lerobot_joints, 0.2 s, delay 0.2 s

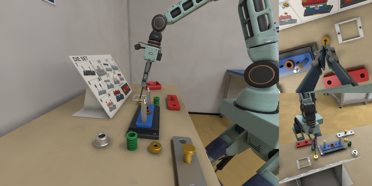R joints 55 14 40 107 -11 48 3, 497 -170 123, 24 -6 -97, -24 -97 0, 4. Torso joints 253. Base. Camera 565 467 272, -7 -95 -30, -100 7 -1
{"j1.pos": 55.2, "j2.pos": 14.4, "j3.pos": 39.8, "j4.pos": 107.4, "j5.pos": -11.4, "j6.pos": 47.7, "j7.pos": 3.2, "grip.pos": 3, "t1.pos": 252.8, "forward.pos": 0.0, "left.pos": 0.0, "turn_left.pos": 0.0}

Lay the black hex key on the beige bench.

{"j1.pos": 55.1, "j2.pos": 15.2, "j3.pos": 39.6, "j4.pos": 108.0, "j5.pos": -11.6, "j6.pos": 46.7, "j7.pos": 3.3, "grip.pos": 0, "t1.pos": 252.8, "forward.pos": 0.0, "left.pos": 0.0, "turn_left.pos": 0.0}
